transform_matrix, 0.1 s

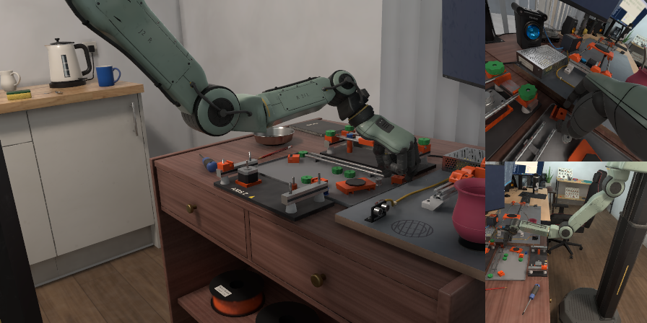R 777 -126 35, 25 7 -97, 26 -96 0, 19, tips 19 30 148, 20 83 150, 8 52 89, -13 48 80. Base. Camera -92 -809 412, 50 81 -30, 84 -54 -6
matrix: 0.932 0.265 0.248 0.777 0.256 -0.964 0.068 -0.126 0.257 0.000 -0.966 0.035; gripper: 0.019; thumb: 0.019 0.030 0.148; index: 0.020 0.083 0.150; middle: 0.008 0.052 0.089; ring: -0.013 0.048 0.080
base: 0.000 0.000 0.000

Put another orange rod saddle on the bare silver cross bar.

matrix: 0.931 0.264 0.252 0.777 0.255 -0.964 0.068 -0.126 0.261 0.001 -0.965 0.027; gripper: 0.016; thumb: 0.019 0.033 0.148; index: 0.020 0.080 0.150; middle: 0.007 0.052 0.089
